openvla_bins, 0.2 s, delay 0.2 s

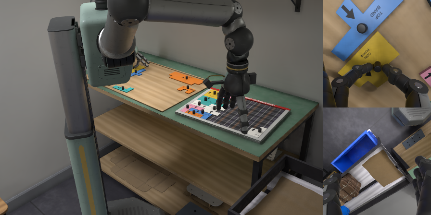R 219 25 1047, 5 88 48, -20 -46 86, 126, tips 0 -75 145, 23 74 147, 0 74 147, -23 74 147. L -189 -271 2267, 5 88 48, -100 2 7, 16, tips 0 18 145, 23 -98 133, 0 -15 147, -23 -102 129. Base. Camera 873, -5 -88 -48

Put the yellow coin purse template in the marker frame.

128 128 128 128 128 128 255 128 128 128 128 128 128 128 128 128 128 128 128 128 128 128 128 128 128 0 128 121 124 128 130 130 128 141 121 128 131 130 128 128 128
